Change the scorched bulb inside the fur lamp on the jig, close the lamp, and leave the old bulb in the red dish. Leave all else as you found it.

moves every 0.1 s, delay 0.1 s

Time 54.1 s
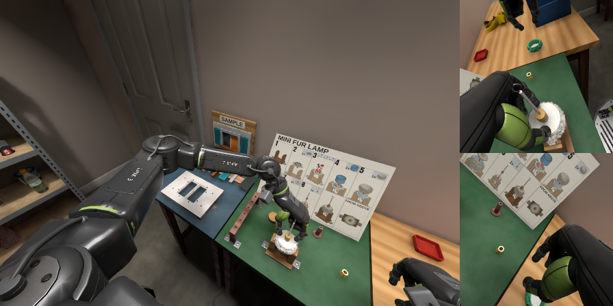C537 R596616277500600500540500592014t515526624i515567626m506544574r490540566l479539559e629566190 L547625309490596474408501539020t515478625i515428625m506457573r490459565l479461559e455567338

L498496500
L498497499501502500500
L499498499501506500500
L500498499500514500500
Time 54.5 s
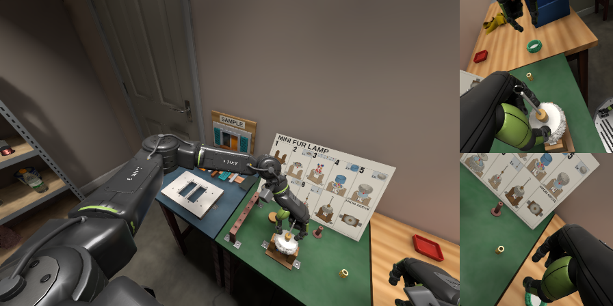C537 R596616277500600500540500592014t515526624i515567626m506544574r490540566l479539559e629566190 L547624309489596475409500542020t515478625i515429625m506457574r490459566l478461559e455567338

L500499499500523500500
L501500498500531500500
L501499497500538500500
L500499497500543500500
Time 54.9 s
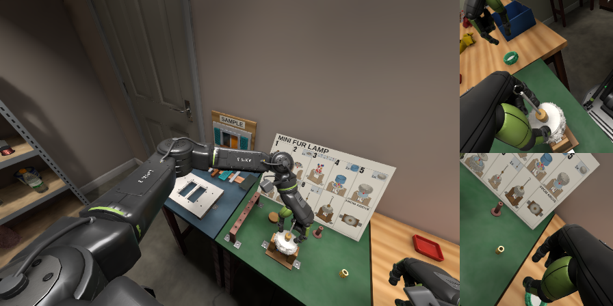C537 R596616277500600500540500592014t515526624i515567626m506544574r490540566l479539559e629566189 L547624309480596481431500573020t515478625i515429625m506457574r490459566l478461559e465569337

L500499496500546500500
L499499496501548500500
L498498496501548500500
L498499497501548500500
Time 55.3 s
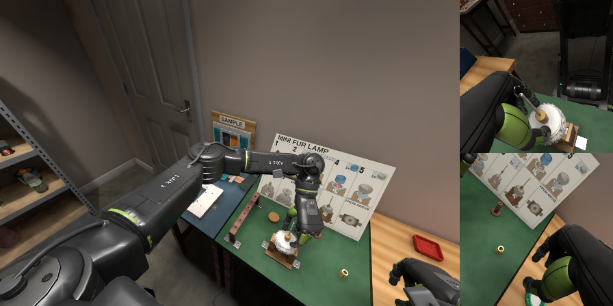C537 R596616277500600500540500592014t515526624i515567626m506544574r490540566l479539559e628566190 L547624309473596498495500600020t515478625i515429625m506457574r490459566l478461559e485569331

L498499497500549500500
L497499497500549500500
L497499497501548500500
L496499498501548500500
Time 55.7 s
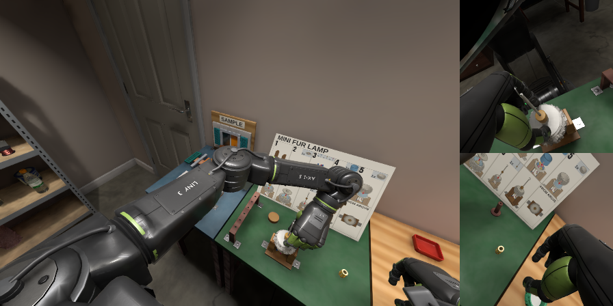C537 R596616277500600500540500592014t515526624i515567626m506544574r490540566l479539559e628566190 L546624309479596517563500577020t515478625i515429625m506457574r490459566l478461559e501566323

L496499498500548500500
L497499499500548499500
L497499499500548500500
L496499500500548500500e497490503
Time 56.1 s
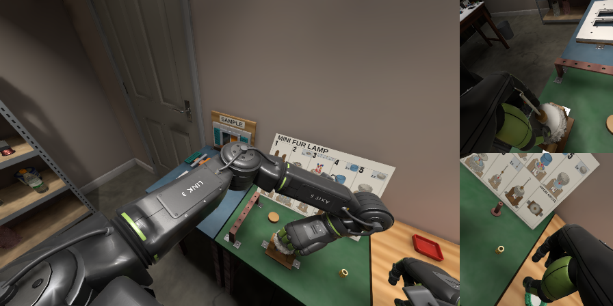C537 R596616277500600500540500592014t515526624i515567626m506544574r490540566l479539559e628566190 L546624309497596527599499515020t515478625i515429625m506457574r490459566l478461560e505561320

Re500501498 L496499500500547500500e490497507
L496500500500546500500e487504510
L496500501500545500500e480507514
L497498501501544500500e482491513
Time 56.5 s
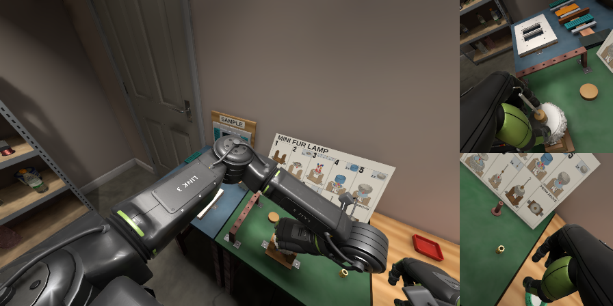C537 R596616277499600500540500592014t515526624i515567626m506544574r490540566l479539559e628566190 L546624309515596523584500446020t515478625i515429625m506457574r490459566l478461560e501560323

L498498501501543500500
L498499501500539500500
L499498502500535500500
L498499502500528500500
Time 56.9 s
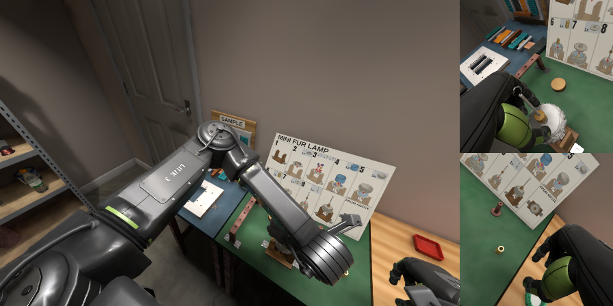C537 R596616277500600500540500592014t515526624i515567626m506544574r490540566l479539559e628566190 L546624309526596510537500407020t515478625i515429625m506457574r490459566l478461560e492553329

L498499501500519500500
L499499500500510500500
hold
hold
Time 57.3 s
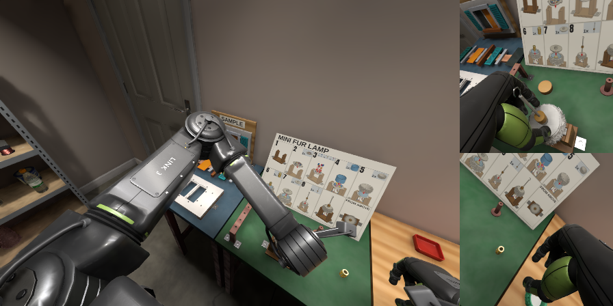C537 R596616277500600500540500592014t515526624i515567626m506544574r490540566l479539559e629566190 L546624309527596503512500401020t515478625i515429625m506457574r490459566l478461560e486549332

L499499499500500499500
hold
L498499500
L498499500t500494500i500505500
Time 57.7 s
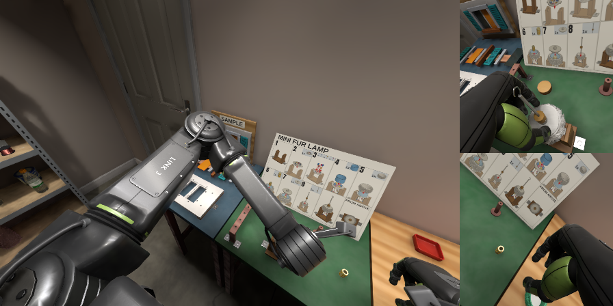C537 R596616277500600500540500592014t515526624i515567626m506544574r490540566l479539559e628566190 L546624309528596503512500401020t515478625i515429625m506457574r490459566l478461560e485549332

L498499500
hold
Lt500495500i500505500
Lt500496500i500505500
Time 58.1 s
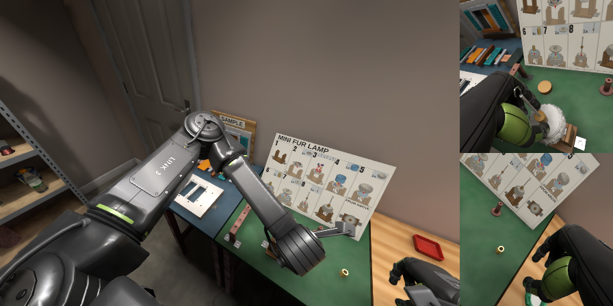C537 R596616277500600500540500592014t515526624i515567626m506544574r490540566l479539559e628566190 L546624309528596503512500401012t515472625i515433625m506457574r490459566l478461559e485549332

Lt500496500i500505500
L498500499t500495500i500505500
L498501499t500495500i501505500
L499501500500498500500t500498499i500502499
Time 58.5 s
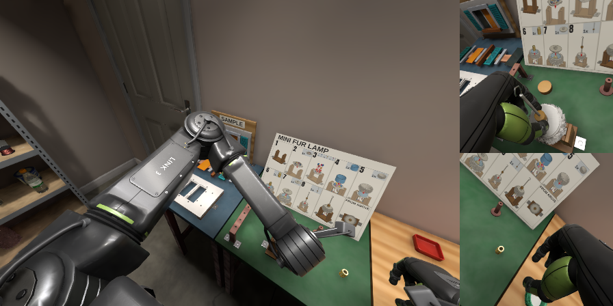C537 R596616277500600500540500592014t515526624i515567626m506544574r490540566l479539559e628566190 L546624309528596503512500401006t515468625i515438626m506457574r490459566l478461560e485549332

L499501500500493501500t500494498i501507498m500500499r500500499l501500499
L499501499500486501500t501488496i502511496m500500497r500500497l501500497
L499501498500477500500t501484495i502513496
L499501497500470500500m500500497r500500497e522510490
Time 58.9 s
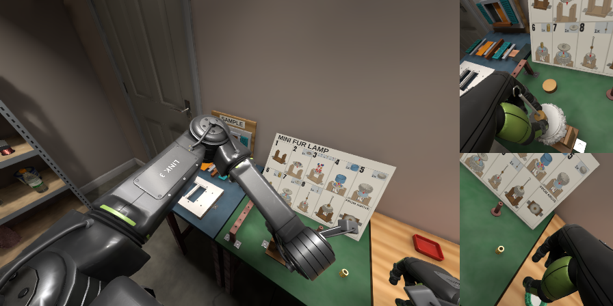C537 R596616277500600500540500592014t515526624i515567626m506544574r490540566l479539559e629566190 L546624309526596508527500404004t515467624i516440625m506456572r490459564l479461558e488551331

L499500497499466500500i502513495m500500497r500500497l501500497
L499501498500463500500m500500497e520524488
L499501498500461500500i502514495m500500497r500500497
L499500497499460500500t502486496m500500497r500499497l500500498e517510488
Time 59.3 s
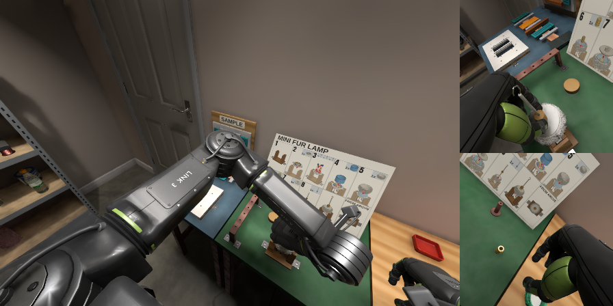C537 R596616277499600500540500592014t515526624i515567626m506544574r490540566l479539559e628566190 L546624309519596520572500431004t515467624i517440625m506456569r490460561l479461555e497557326

L500500498500460500500e518498487
L501501499500459500500m500500497r500499497l500499498e516498488
L501501499499459500500e511502491
L500500499499459500500m500500497r500499498
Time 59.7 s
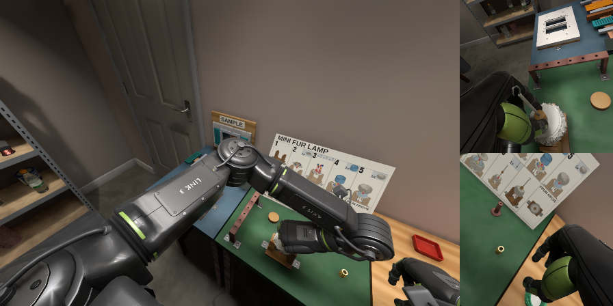C537 R596616277500600500540500592014t515526624i515567626m506544574r490540566l479539559e628566190 L546625309504596527599500485004t515467624i516440625m506456566r490459558l479460552e504560322

L500500499500459500500m500499498l500499499e504508496
L501501499500459500500
L501501500500458500500
L500500501499458499500
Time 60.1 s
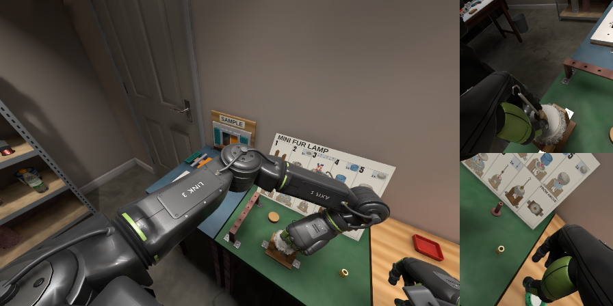C537 R596616277499600500540500592014t515526624i515567626m506544574r490540566l479539559e628566190 L546624309487596525589500545004t516467624i516440625m506455563r490458556l478459551e505562320

L500501501499459499500
L500501501500459500500
L500500501500458500500
L499501502500458499500
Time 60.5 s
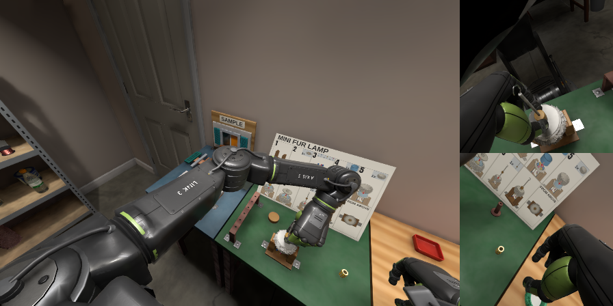C537 R596616277500600500540500592014t515526624i515567626m506544574r490540566l479539559e628566190 L546624309475596513546500589004t516467624i516440625m506455563r490458556l478459551e501566323

L499501503500458499500
L499500503500459499500
L498501503500459500500t502485495r500499499l500499500
L498501503500459500500
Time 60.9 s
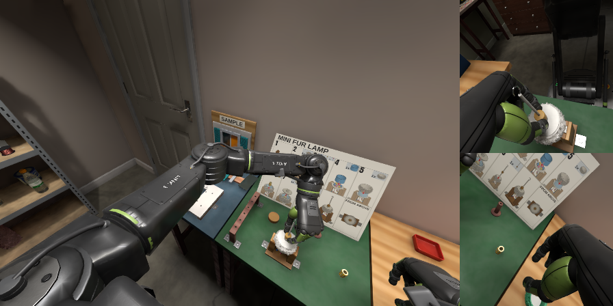C537 R596616277500600500540500592014t515526624i515567626m506544574r490540566l479539559e628566190 L547624309472596496485500599004t515467624i516440625m506455563r490458556l478459551e488569330

L498500503500459499500
L497500502500461499500
L497500502500463499500
L497500502500467499500
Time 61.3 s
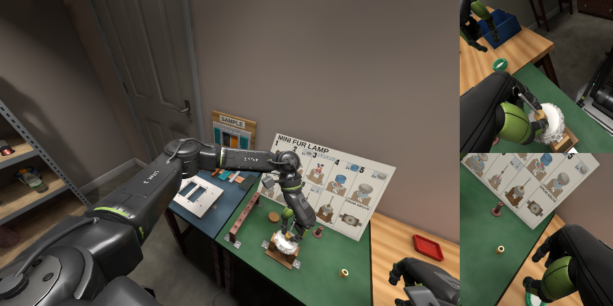C537 R596616277500600500540500592014t515526624i515567626m506544574r490540566l479539559e629566190 L547624309479596481432500573004t516467624i516440625m506455563r490457556l478458551e469569336

L497500502500472499500
L498500501501479499500
L498500501501486500500
L498500500500493500500
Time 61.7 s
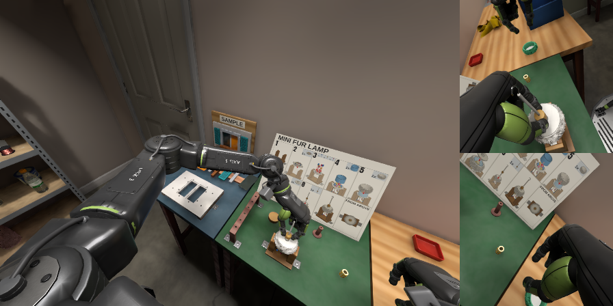C537 R596616277500600500540500592014t515526624i515567626m506544574r490540566l479539559e629566190 L547624309488596475410500543004t516466624i516439625m506455563r490457556l478458551e457567338

hold
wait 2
Lt501493498i501507498
Lt500501500i500501500
Lt500502500i500498500
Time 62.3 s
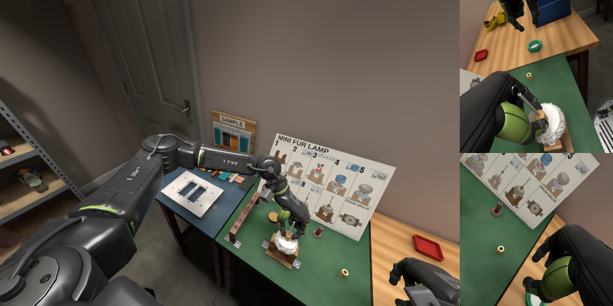C537 R596616277500600500540500592014t515526624i515567626m506544574r490540566l479539559e629566190 L547624309489596474408500539004t516467624i516439625m506455563r490457556l478458551e455567338

Lt500504500i500496500
Lt500509500i500491500m500500502r500501502l500501501
Lt499509500i499490500m500501505r500503503l501502505
Lt499506500i499494500m500500506r500502506l500501503
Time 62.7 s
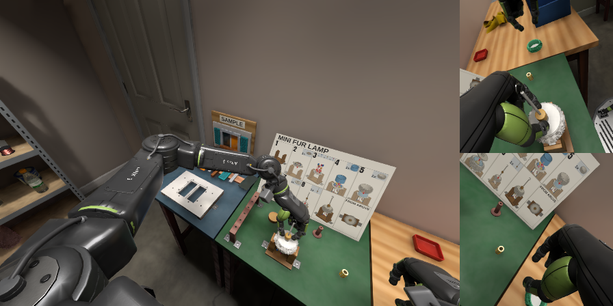C537 R596616277500600500540500592014t515526624i515567626m506544574r490540566l479539559e629566190 L546624309489596474408500540011t516471624i516435625m506455563r490457556l478458551e455567338

Lm500500506r500501504l501501506
Lm500500506l500501504
L499499500m500500502r500499504
Lm500500502
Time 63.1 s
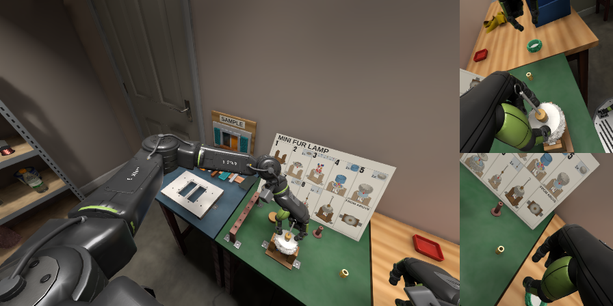C537 R596616277500600500540500592014t515526624i515567626m506544574r490540566l479539559e629566190 L546624309489596474408500540020t515477624i515429625m506456571r490459561l478460557e455567338

L499498500500499500500m500500502r500500502l501500501
Lm500500502r500500502l501500501
L498497499r500501501
L498497499500502500500m500500501
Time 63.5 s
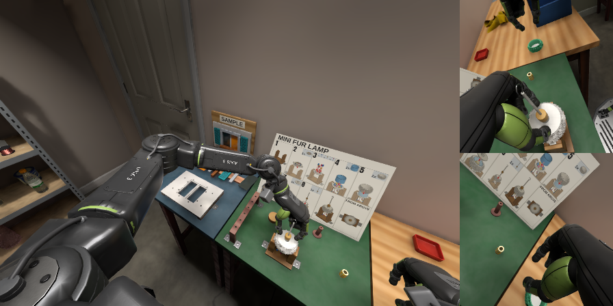C537 R596616277500600500540500592014t515526624i515567626m506544574r490540566l479539559e629566189 L547624310489596474408500539020t515477624i515429625m506456573r490459565l479461559e455566338

L499498500500506500500r500501501
L500499499500514500500
L500499498500523499500
L501500498500532499500
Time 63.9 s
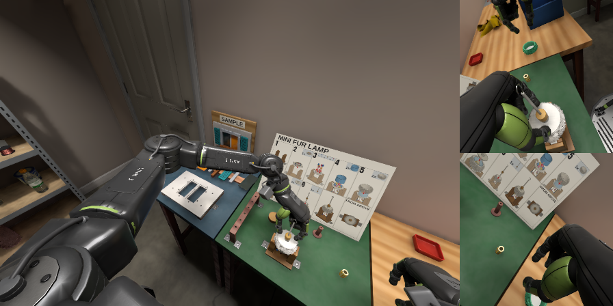C537 R596616277500600500540500592014t515526624i515567626m506544574r490540566l479539559e629566189 L547624310486596475413500548020t515477624i515429625m506456574r490460566l479461559e458567338

L501500498501539500500
L500499497501543500500
L500498496500546500500
L499498496500547500500
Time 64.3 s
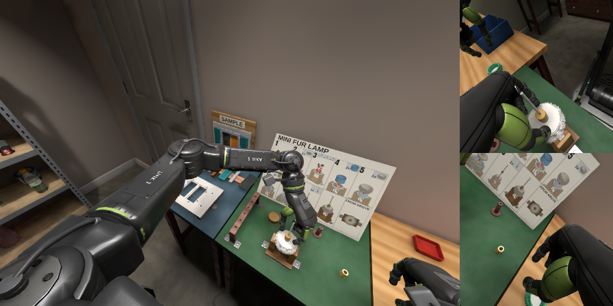C537 R596616277500600500540500592014t515526624i515567626m506544574r490540566l479539559e628566189 L547624309476596487452500587020t515477624i515429625m506456574r490460566l479461559e474569335

L498499496500548500500
L498499497501549500500
L498499497501549500500
L497499497501548500500
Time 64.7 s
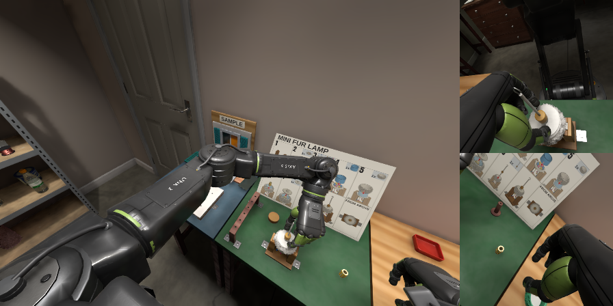C537 R596616277500600500540500592014t515526624i515567626m506544574r490540566l479539559e628566190 L546624309473596506522500598020t515477624i515429625m506456574r490460566l479461559e494567327

L497499497500548500500
L496499498500548500500
L496499498500548499500
L496499498500548499500
